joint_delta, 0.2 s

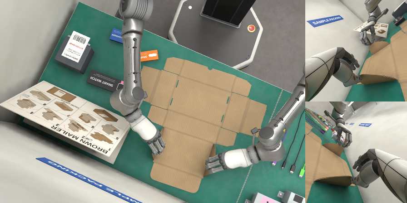R joints 35 23 -22 70 86 -40 -70, 776 -107 82, 45 38 -81, 33 77 55, 25, tips 16 33 134, 25 74 135, 6 74 135, -11 74 131. L joints 31 23 -20 75 79 -39 -63, 768 127 81, 46 -35 -81, -38 75 -54, 25, tips 16 -32 133, 25 -74 135, 6 -74 135, -11 -74 131. Torso joints 825. Base. Camera 788 -110 1414, -13 -5 -99, -34 94 0

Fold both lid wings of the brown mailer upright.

R487467533490555509428496t501503499i500499500m500499501r500500500 L489467529486571518414495t501495499i500500500m500500500r500500500 T501 B500500500
